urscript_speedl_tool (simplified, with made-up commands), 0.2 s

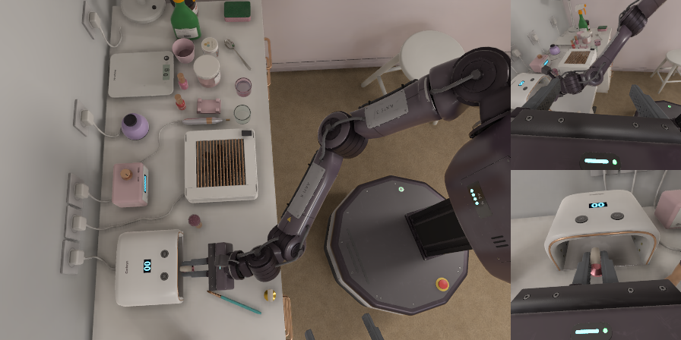R -175 1009 41, -92 39 -5, -5 -1 100, 15. L 156 780 -78, -28 37 88, 95 21 22, 110. Camera 1060, 0 96 29, 100 0 0

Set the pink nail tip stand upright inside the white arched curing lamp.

right: speedl(in_tool([0.011, -0.002, 0.102, 0.00, 0.00, 0.00]), a=5)
right: rq_move(232)
left: speedl(in_tool([0.000, 0.000, 0.000, 0.00, 0.00, 0.00]), a=5)
left: rq_move(0)
